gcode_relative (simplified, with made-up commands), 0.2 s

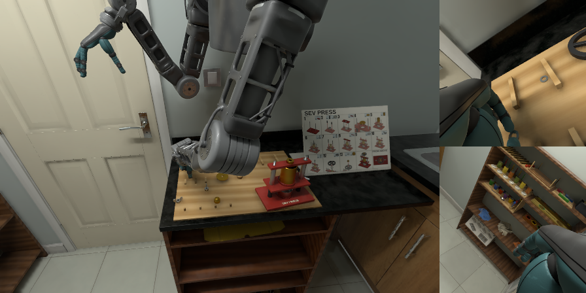R 412 -206 1342, 0 0 -100, 100 0 0, 96, tips 15 -12 123, 21 106 124, 4 106 125, -13 107 122. L 182 -141 889, 0 0 -100, 8 100 0, 3, tips 18 -33 106, 18 -58 109, 6 -45 65, -10 -42 57. Base. Camera 295 580 1465, -29 -81 -51, -94 35 -2

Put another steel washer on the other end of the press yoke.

T2 G91 G1 X-22.3 Y20.7 Z25.3 A0.0 B0.0 C0.0 S0.1
